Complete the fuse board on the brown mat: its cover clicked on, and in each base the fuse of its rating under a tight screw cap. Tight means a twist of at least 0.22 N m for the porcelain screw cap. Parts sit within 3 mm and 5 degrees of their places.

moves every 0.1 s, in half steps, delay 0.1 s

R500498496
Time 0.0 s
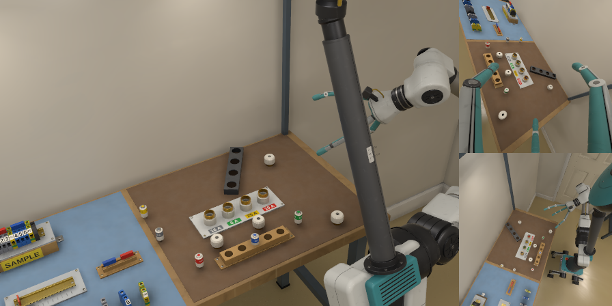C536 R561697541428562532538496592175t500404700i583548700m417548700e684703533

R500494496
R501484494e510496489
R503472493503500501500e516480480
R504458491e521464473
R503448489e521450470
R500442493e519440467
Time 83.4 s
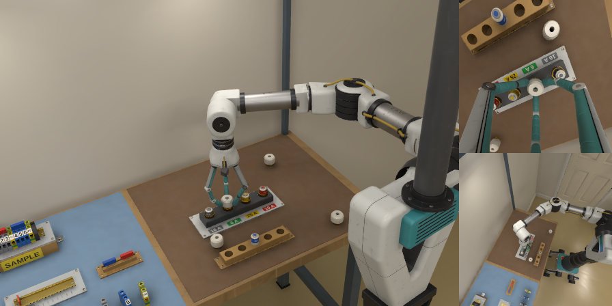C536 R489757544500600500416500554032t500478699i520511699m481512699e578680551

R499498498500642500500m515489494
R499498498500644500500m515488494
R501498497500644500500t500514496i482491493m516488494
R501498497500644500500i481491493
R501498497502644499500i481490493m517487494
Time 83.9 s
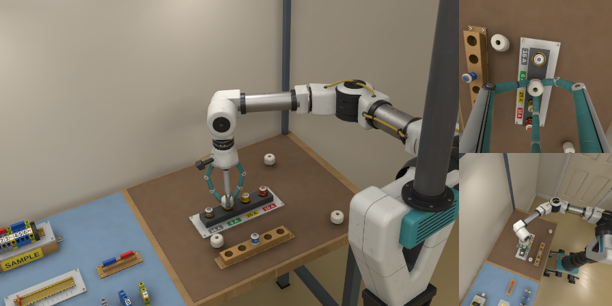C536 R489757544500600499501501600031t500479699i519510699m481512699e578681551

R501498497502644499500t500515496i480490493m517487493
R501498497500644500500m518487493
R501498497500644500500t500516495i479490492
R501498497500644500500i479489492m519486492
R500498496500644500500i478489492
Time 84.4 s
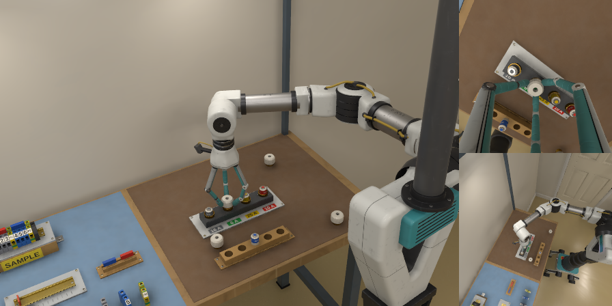C536 R489758544500600500588501548030t500479699i519510699m482512699e579682551

R500498496500644500500t500517495
R501498497500644500500m520485492
R501498497500644500500i477488491
R500498496500644500500t500518494m521484491
R500498496500644500500i476488491
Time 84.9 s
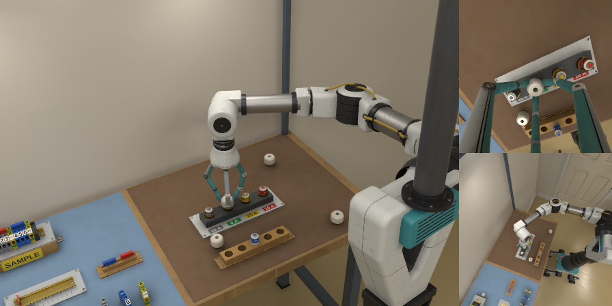C536 R489758544499600500585500447030t500479699i519510699m482511699e579684551

R498498497500646500500
R498498497500646500500
R498498497500644500500
R499498498500644500500
R499498498500644500500
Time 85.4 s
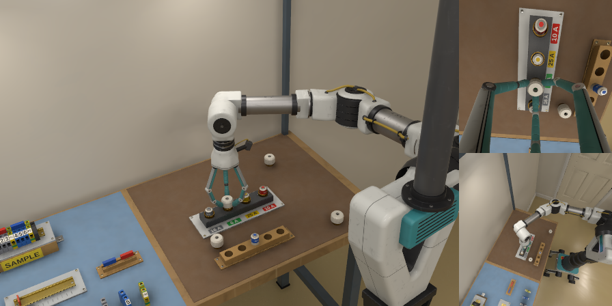C536 R489758544500600500495500400030t500479699i518511699m481511699e579685550

R499498498500644500500
R499498498500644500500
R499498498500636500500
R499496498500598500500
R499496498500552500500
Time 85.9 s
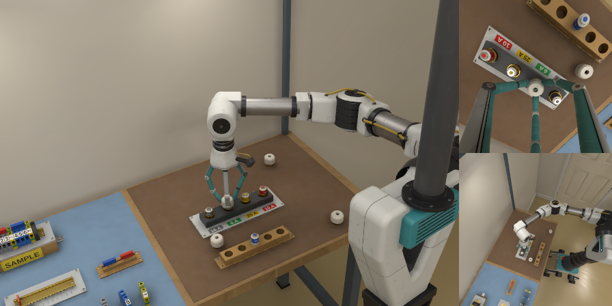C536 R489758544500600500411500455030t500479699i518511699m481511699e578688550

hold
hold
hold
R499496498500498500500t500514496i482490493m516488493
R499496498500488500500t500505499i494497498m506496498
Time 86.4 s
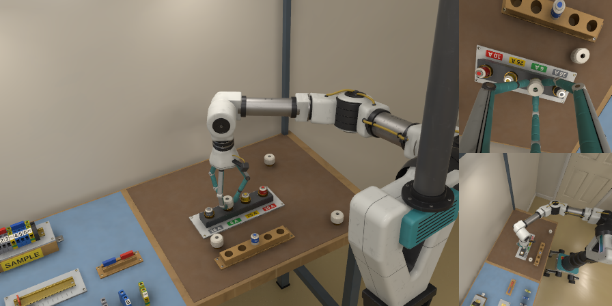C536 R489758544500600500403500476030t500479699i519511699m481511699e578688550

R499496498500448500500t500499500i501500500m499500500
R499496498500402500500t500499500i501501500m499501500
R501498497502368499500t500499500i501501500m499501500
R501498497500354500500t500498500i501501500m498501500
R500498496500350500500i502500500m498501500
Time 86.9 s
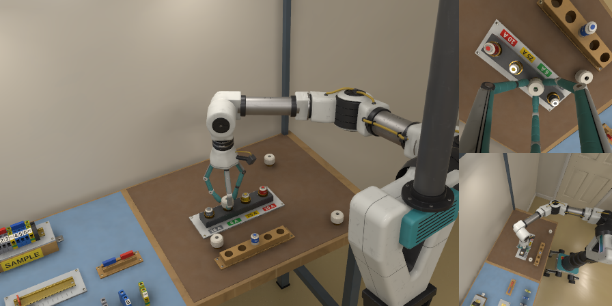C536 R489758544500600500439500421036t500476699i521513699m479512699e578686550

R500498496500350500500
R500498496501350502500m499501500
R501498497500350500500t500499500i501501500m499501500
R501498497500350500500
R499498498500350500500t500499500
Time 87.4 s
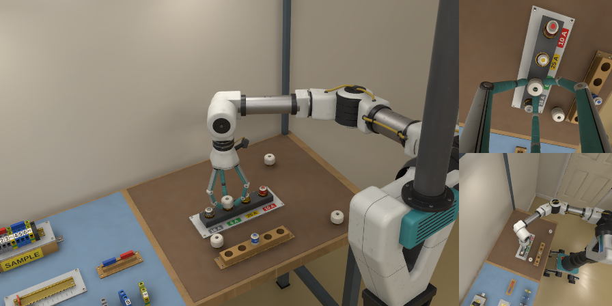C536 R489758544500600500533500406040t500474699i523513699m477513699e578685550

R498496497500348500500t500499500
R501496497500348500500
R501498497500350500500
R501498497500350500500
R499498498500350500500
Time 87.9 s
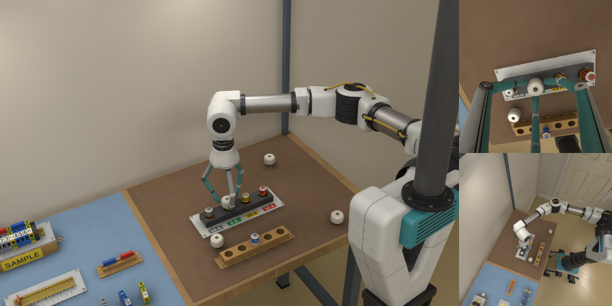C536 R489758544500600500599500488041t500473699i523514699m477514699e578683551

R499496498500350500500m499500500
R499498498500350500500
R501498497500350500500
R501498497498350501500
R501496497498350501500
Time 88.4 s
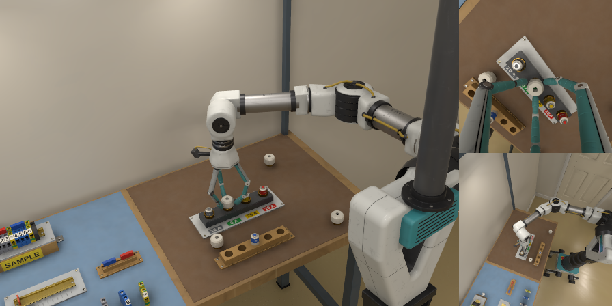C536 R489758544500600500555500583042t500473699i523514699m476514699e578681551

R501498497500350500500
R501498497500350500500
R500498496500348500500
R498496497500348500500
R498496497500350500500
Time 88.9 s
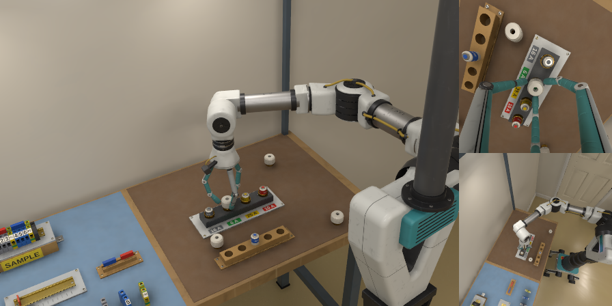C536 R489758544500600500450501587042t500473699i523514699m476514699e578680551

R499496498500358500500
R499498498500398500500
hold
hold
hold
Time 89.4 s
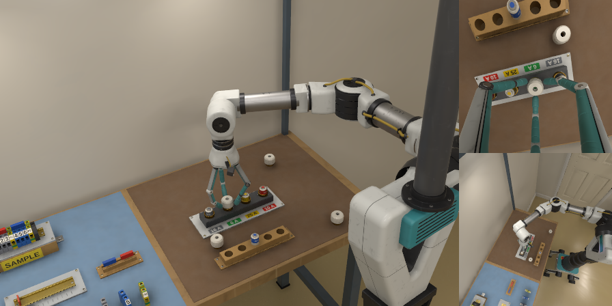C536 R489758544500600500404500527042t500473699i523514699m476514699e578679551

hold
R501498497500502500500t500502500i498498500m502499500
R501498497500504500500t500504500i496497500m504498500
R501498497500508500500t500504500
R501498497500512500500t500504500i496498500m504498500
R501498497500530500500t500504500i499500500m504498500
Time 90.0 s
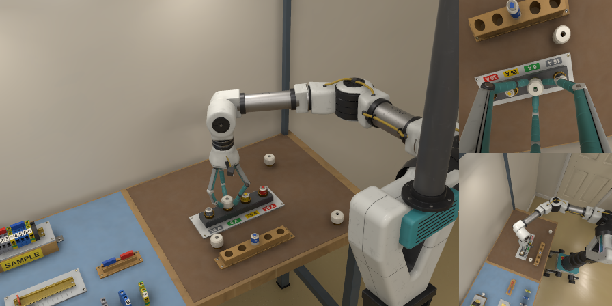C536 R489758544500600500404500529035t500476699i520511700m480512699e578679551

R501498497500554500500t500503499i495497498m504497499
R498498497502586499500t500510497i485492495m512492496
R498498497502612499500t500513496i481490493m516489494
R498498497500630500500
R501498497501638502500i483491494
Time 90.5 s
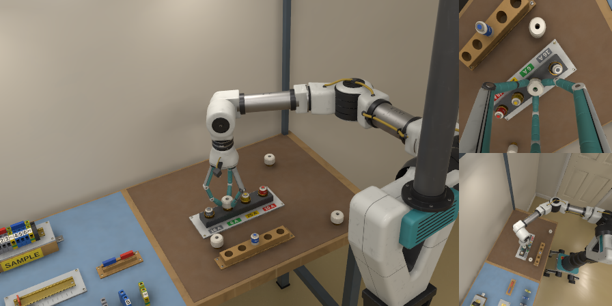C536 R489758544501600500433501574031t500478699i519510699m481511699e578679551

R501498497500640500500
R501498497500640500500
R501498497500640500500
R501498497500640500500
R500498496500640500500
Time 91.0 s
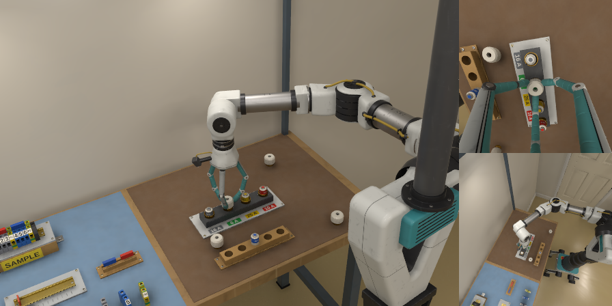C536 R489758544500600499528501596031t500478699i519510699m481511699e578681551

R500498496500640500500
R500498496502638499500
R501498497502638499500
R498498497500640500500
R499498498500640500500
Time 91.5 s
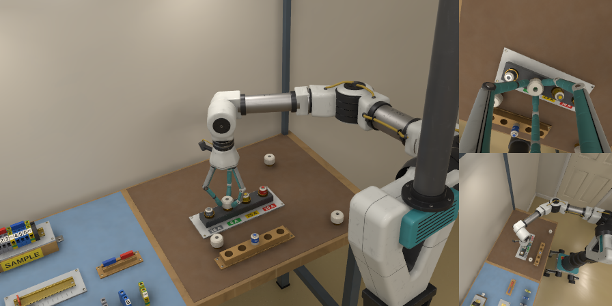C536 R489758544500600500597500526031t500478699i519510699m481511699e578682551

R499498498500640500500
R498498497500640500500e499516498
R500498496500640500500
R500498496500640500500t500512496i482490494m517489494
R501496497502640499500t500514495i479489492m519487492
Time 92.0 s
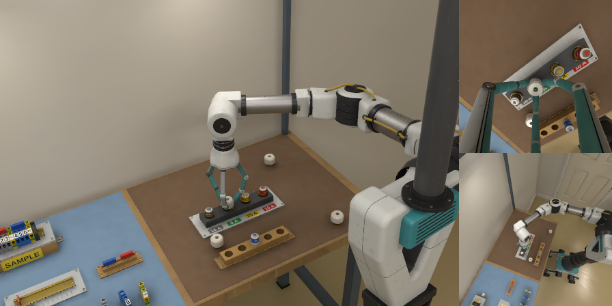C536 R489758544500600500572500430031t500479699i519511699m482511699e579684551

R498496497502640499500
R499496498500638500500i479490493
R499496498500638500500t500511497i483492494m515490494
R501496497500640500500i482492494
R501498497500634500500t500513496i478492493m515486493
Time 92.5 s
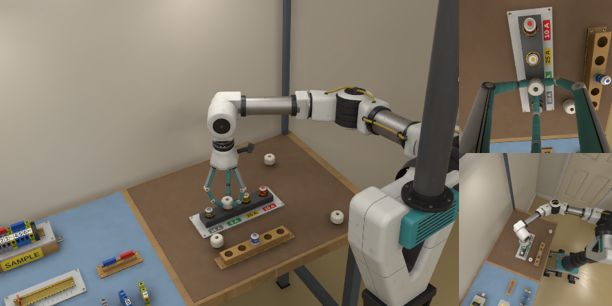C536 R489758544500600500478500402031t500478698i521509699m483513699e578686550

R500496496500596500500t500516496i474494492m516482493
Rt500517495i471498491m516476491
R498496497t500517495i470501491m514473491
Ri469503491m513472491
Ri469503491m513471491
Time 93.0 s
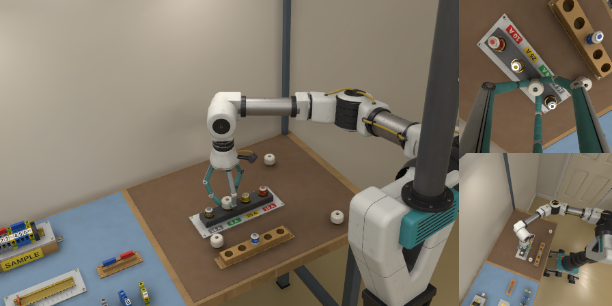C536 R490758544500600500433500426030t500479698i521504699m486516698e578687550

Ri469504491m513471491
R497496499500516500500t500522493i464500488m518467488
R498498501500542500500t501523492i467493488m519467487
R499498498500552500500i466493487m520467486
R499498498500540500500m522472487
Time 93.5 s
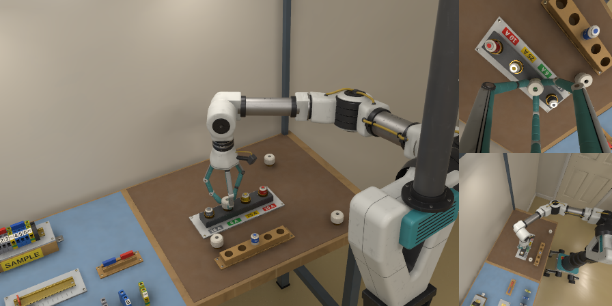C536 R489758544500600500424500435030t500479698i519508699m483511699e578688550

Ri463497486
Rt501523492i462498486m521470486
hold
Rt501523492i461500486m520468486
Rt501517495i472493491m519481491
Rt500506499i490500498m505491498
Rt500499500i500501500m499500500
R500498496502502499500t500499500i500501500m498500500
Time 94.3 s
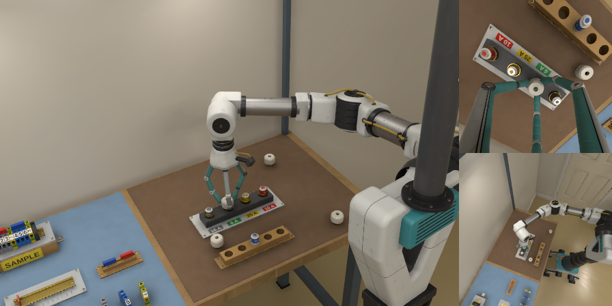C536 R489758544500600499417500444031t500478699i521506699m484514699e578688550

R500494496502496499500t500499500i501502500m498500500
R499472494502474499500t500498500i501502500m498500500
R497448488500446500500t500495500i506505500m494502500
R494436475501412502500t500492500i505506500m493502500
R492442465500388500500t500495500i503506500m494501500
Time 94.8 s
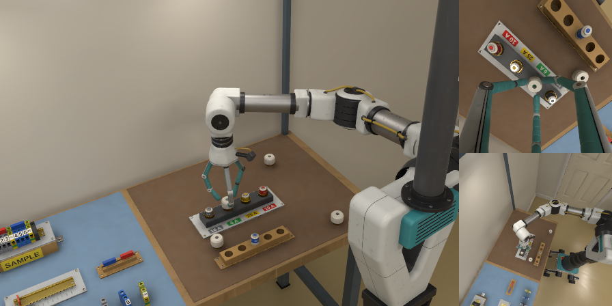C536 R489753543500600500429500430042t500472699i526510700m478516699e578686550

R488456455500374500500t500499501
R486472447500370500500
R487484445500368500500
R487496442500366500500m499500501
R486504443500366500500
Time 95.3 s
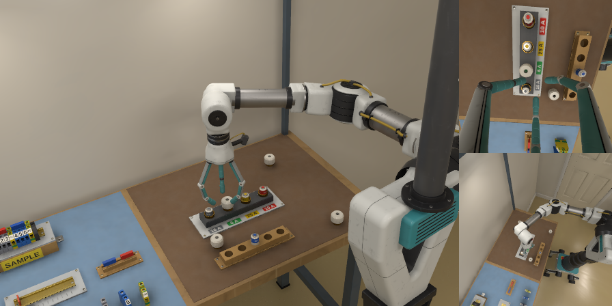C536 R486746533500600500514500401048t500470700i527515700m474516699e574680549

R487510445500366500500
R485516446500368500500
R487520445500368500500i500501500
R487528445500366500500
R487532445500370500500
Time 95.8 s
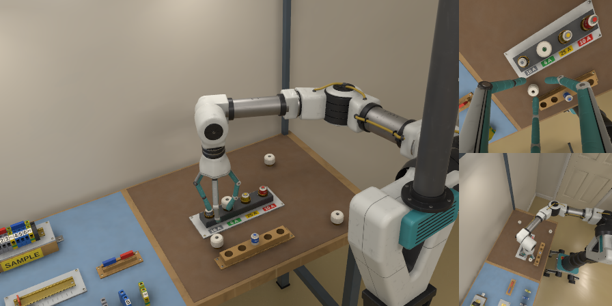C536 R483749522500600500590500456049t500470700i527515700m473516700e570680546

R487540449500388500500
R488544455500414500500
R493534469500448500500
hold
hold
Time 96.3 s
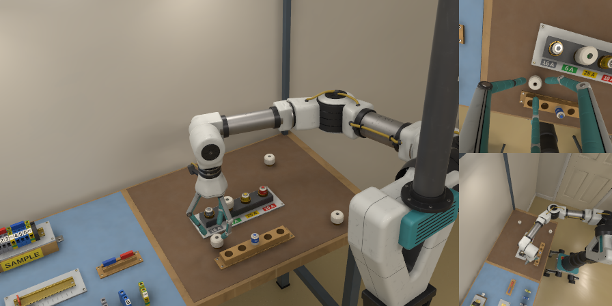C536 R481758513500600500597500522049t500470700i527516700m473516700e565683543

hold
hold
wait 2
R502516496
R505536497
R505548497
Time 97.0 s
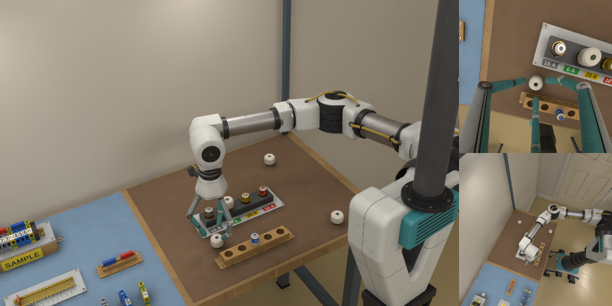C536 R481759513500600500597500524049t500470700i527516700m473516700e565684543

R503546498
R501530497
hold
hold
hold
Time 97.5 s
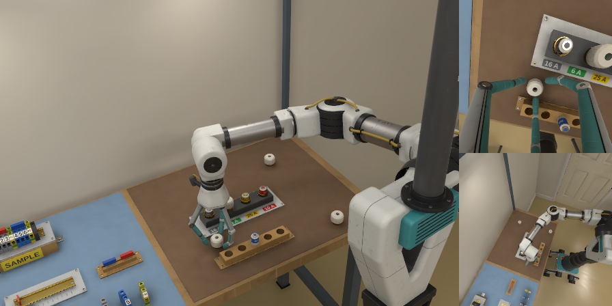C536 R482767513500600500597500524049t500470700i527516700m473516700e566688542

hold
Rt500506500i495497500m505496500
Rt500511500i490494500m510494500
Rt500504499i495497499m505497499
R501498497500498500500t500510497i487493496m513493496
Rt500516494i481489492m520488492
Rt500519494i477487491m524486491
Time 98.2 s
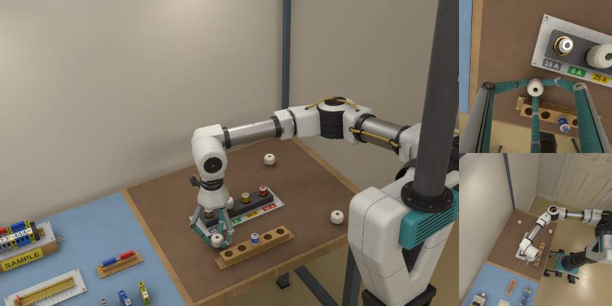C536 R482767513500600500597500524033t500477699i520511699m480511699e566688542

hold
R499496498500494500500i478487492
R496478509500472500500
R494458520500444500500
R490448530501410502500
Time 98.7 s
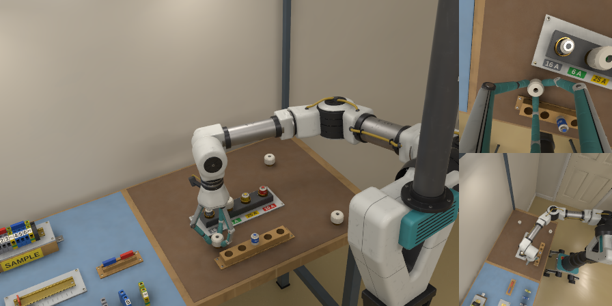C536 R482766513500600500596500529030t500479698i519511698m481511699e566688542

R491450531500384500500
R491456534500368500500
R491460534500362500500
R491462534500360500500
R491464534500360500500
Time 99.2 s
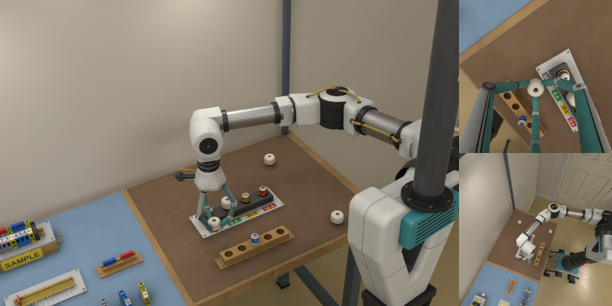C536 R480756520500600499545501589030t500479698i519511698m481511699e566681544

R489466535500360500500
R490468537500360500500
R488470541501358502500
R487474543501362502500
R488490545500380500500
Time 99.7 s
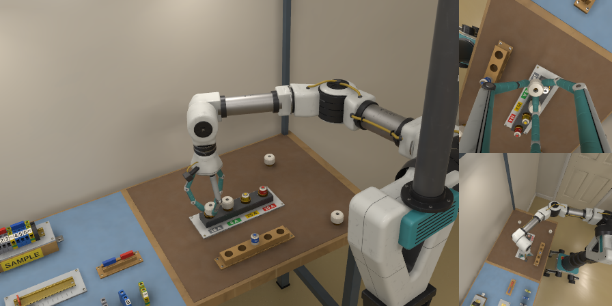C536 R478749529500600499446501584030t500479698i519511698m481511699e566676544

R489506542502406499500
R494512528502442499500
R496508512
R498500501501490502500
hold
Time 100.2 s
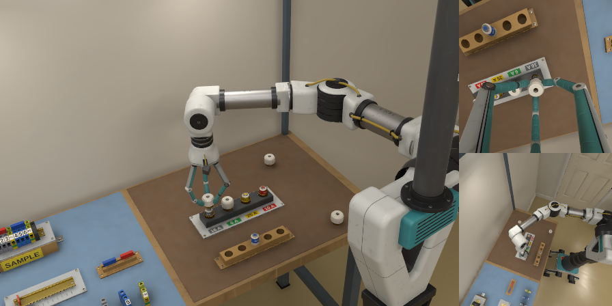C536 R476750537501600500407501536030t500479698i519511698m481511699e565675543

hold
hold
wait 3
R501500494
hold
hold
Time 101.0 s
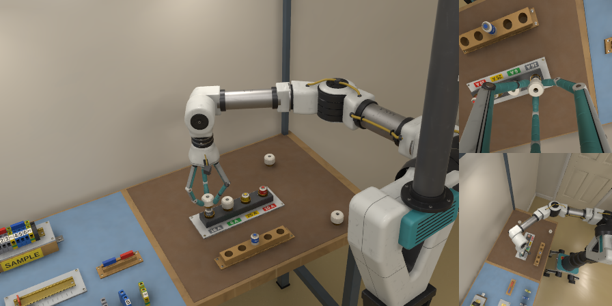C536 R476750536500600500406500535030t500479698i519511698m481511699e565675544

hold
R500506496
R501516494503498501500
R501524494
R501528494
R500528496
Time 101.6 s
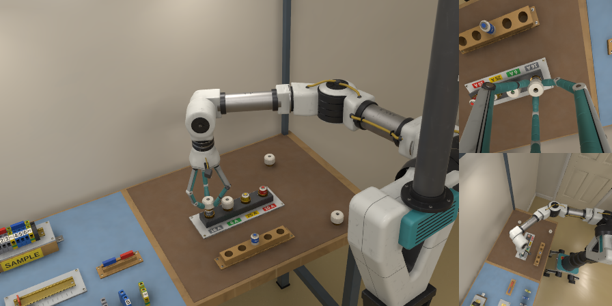C536 R476752536500600501406499534030t500479698i519511698m481511699e565676544

R501528497
R501518497500506500500
R501508497500522500500i477488492m523487491
R500502496500560500500
R500502496500602500500
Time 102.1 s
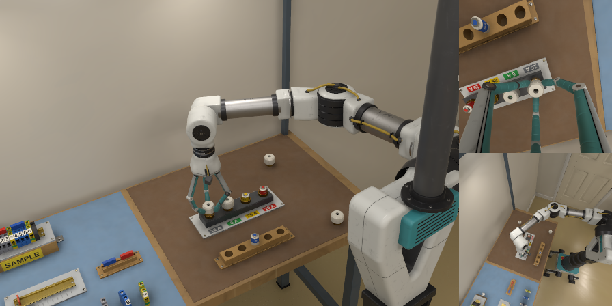C536 R476757536499600501408499538030t500480698i518511698m481512699e565679544

R500502496500630500500m522485491
R501502497500644500500
R501502497500646500500
R501502497500648500500
R501502497499648498500m520484492
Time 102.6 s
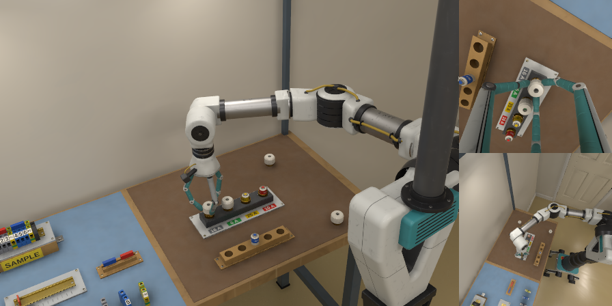C536 R476757536500600502470499595030t500480698i519510698m482513699e565679543

R502502496499648498500
R502502496500648500500e498516497
R502500496500648500500
R504500495500648500500
R504500495500646500500i475490491m519484492
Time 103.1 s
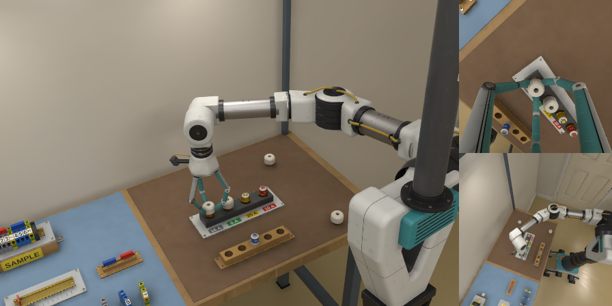C536 R476757536501600500570499572030t500480698i520510699m482512698e564681542

R504502495500646500500
R504500495499646498500
R504500495497648499500
R503500493499648498500
R503500493500648500500
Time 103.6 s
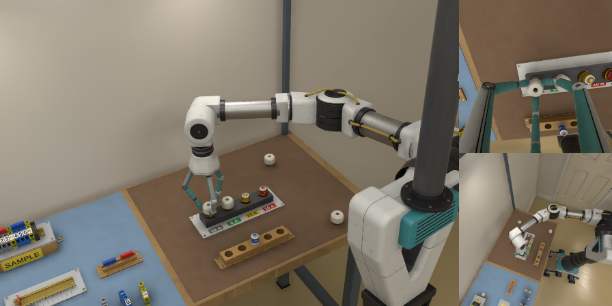C536 R476757536501600499596499473030t500479698i519509698m482511698e565682543

R503500493500648500500
R503500493500648500500i476492492m519486493
R502500492500646500500
R500500493499646498500
R500500493499646498500i479490492m521487492
